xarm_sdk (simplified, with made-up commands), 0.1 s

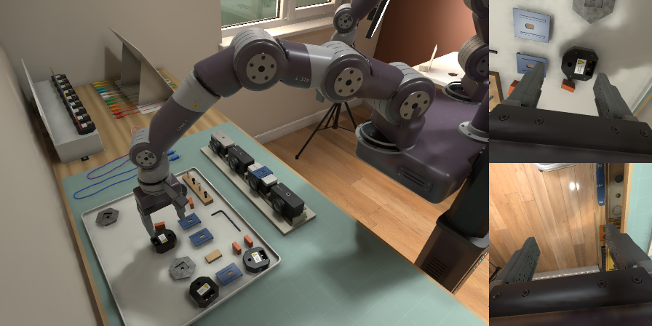R 348 45 220, 0 0 -100, 0 100 0, 94. L 278 667 75, 0 -1 -100, -2 100 -1, 71. Base. Camera -246 797 657, 65 -45 -62, -57 -82 0
right.set_servo_cartesian([347.7, 44.6, 220.4, -179.9, -0.1, -180.0])
right.set_gripper_position(850)
left.set_servo_cartesian([278.3, 666.6, 74.9, -179.4, 0.1, -178.6])
left.set_gripper_position(638)
base.move(0.0, 0.0, 0.0)

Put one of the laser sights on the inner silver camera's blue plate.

right.set_servo_cartesian([347.8, 44.4, 220.3, -179.9, -0.1, -180.0])
left.set_servo_cartesian([278.9, 680.1, 58.4, -179.9, 0.2, -178.6])
base.move(-0.1, 0.0, 0.0)
